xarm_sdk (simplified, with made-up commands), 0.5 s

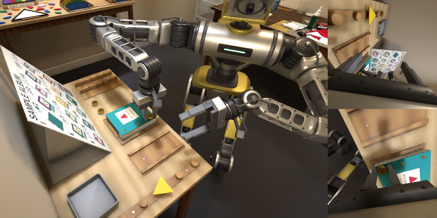R 327 -244 53, 0 0 -100, 78 -63 0, 30. L 412 -93 138, 56 -78 -29, 25 -17 95, 110. Base. Camera 796 -59 582, -69 -19 -70, -30 95 4
right.set_servo_cartesian([326.8, -244.0, 52.9, 180.0, 0.1, 50.8])
right.set_gripper_position(235)
left.set_servo_cartesian([412.5, -93.4, 138.4, 106.8, 5.9, 37.3])
left.set_gripper_position(850)
base.move(0.0, 0.0, 0.0)

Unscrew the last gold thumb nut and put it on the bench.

right.set_servo_cartesian([326.6, -244.0, 53.0, 180.0, 0.1, -0.2])
left.set_servo_cartesian([412.5, -93.5, 138.7, 106.8, 5.9, 37.3])
base.move(-0.1, 0.0, 0.0)
